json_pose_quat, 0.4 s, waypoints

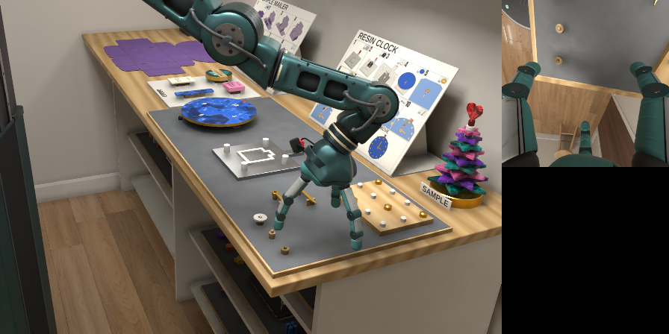R 526 -123 924, 1 0 -100, 100 5 1, 148, tips 0 -83 153, 72 41 153, -72 41 153. Base. Camera 320 -984 1467, 7 89 -45, 100 -6 4
{"arm": {"position": [0.526, -0.123, 0.924], "rotation": [0.003, 0.689, 0.725, 0.003], "gripper": 0.148, "thumb": [0.000, -0.083, 0.153], "index": [0.072, 0.041, 0.153], "middle": [-0.072, 0.041, 0.153]}, "base": [0.000, 0.000, 0.000]}

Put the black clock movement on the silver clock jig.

{"arm": {"position": [0.561, -0.099, 0.948], "rotation": [0.012, 0.477, 0.879, 0.007], "gripper": 0.116, "thumb": [0.000, -0.068, 0.153], "index": [0.055, 0.032, 0.153], "middle": [-0.055, 0.032, 0.153]}}
